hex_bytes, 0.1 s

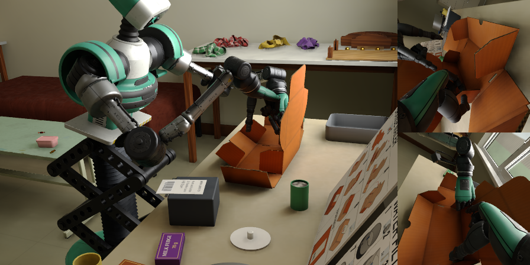R 168 444 1288, 3 100 2, 77 -4 63, 72, tips 15 -12 123, 15 106 124, 6 43 74, -10 40 65, -22 40 58. L 261 526 1379, 41 89 -21, 44 1 90, 0, tips 18 -37 106, 20 -51 107, 6 -45 62, -10 -43 56, -22 -42 51. Base. Camera 1311, -2 34 94, 100 6 0

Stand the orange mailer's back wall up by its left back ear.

81D7907D47698117B941B800800800800800800800800800800800800800800800800800800800800800FFF800800800800800800800800800800800800800800800800800800
